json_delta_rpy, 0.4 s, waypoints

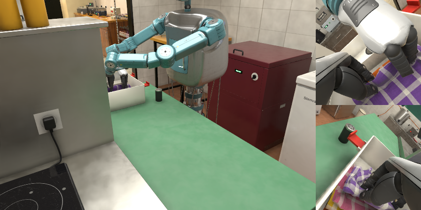R 482 -69 72, 0 0 -100, 7 100 0, 0, tips 13 37 125, 21 50 125, 3 50 125. L 571 -68 72, 0 0 -100, -9 100 0, 0, tips 16 -38 125, 23 -53 125, 4 -52 126. Base. Camera 998 1223 601, -45 -78 -44, -86 51 -3

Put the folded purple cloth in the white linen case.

{"right": {"position": {"x": 0.3, "y": -0.3, "z": -0.1}, "rotation": {"roll": -0.1, "pitch": 0.0, "yaw": 0.0}, "thumb": {"thumb_x": 4.2, "thumb_y": 24.5, "thumb_z": -9.8}, "index": {"index_x": -2.0, "index_y": -15.3, "index_z": -6.9}, "middle": {"middle_x": 1.3, "middle_y": -6.8, "middle_z": -3.2}}, "left": {"position": {"x": 0.2, "y": -1.5, "z": -0.3}, "rotation": {"roll": -0.1, "pitch": -0.1, "yaw": 0.0}, "thumb": {"thumb_x": 1.7, "thumb_y": -23.0, "thumb_z": -9.1}, "index": {"index_x": -2.2, "index_y": 12.7, "index_z": -5.3}, "middle": {"middle_x": 1.1, "middle_y": 7.7, "middle_z": -3.4}}, "base": {"forward": 0.0, "left": 0.1, "turn_left": 0.0}}
